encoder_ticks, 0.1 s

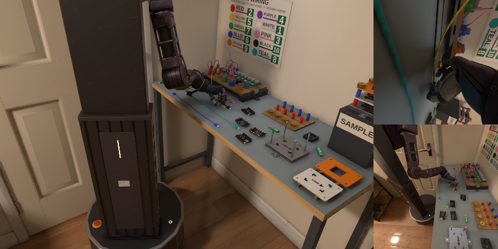R joints -29 9 16 98 -46 -74 37, 140 -446 810, -60 -48 -64, 62 -78 0, 12, tips 14 22 90, 14 57 91, 5 36 63, -8 34 55, -18 32 50. Torso joints 806. Base. Camera -1053 -221 1446, 85 -4 -53, -4 -100 1
1721,2153,2234,3167,1529,1201,2473,12,14,22,90,14,57,91,5,36,63,-8,34,55,-18,32,50,806,0,0,2048

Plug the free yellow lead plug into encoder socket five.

1706,2159,2233,3162,1535,1211,2490,12,14,22,90,14,57,91,5,37,63,-8,34,54,-18,32,50,806,0,0,2048
